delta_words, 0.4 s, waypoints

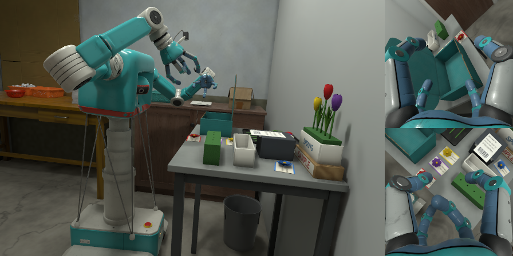R -16 6 887, 60 75 29, -2 37 -93, 8, tips 0 -40 123, 40 0 123, 0 -18 93, -40 0 123. L 68 60 1330, -12 31 -94, -99 1 13, 92, tips 0 55 124, 51 0 123, 0 -51 123, -51 0 123. Base. Camera 1043, 1 21 98, 100 -6 0

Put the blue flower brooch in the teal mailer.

R right 58 down 82 near 11 tipaway 18 cw 16 tipleft 11 open 1t500500501i501500500m500500491r499500500 L right 60 up 13 away 24 tipaway 15 ccw 10 tipleft 11 close 28t500488500i482500500m500518500r518500500 B500500500
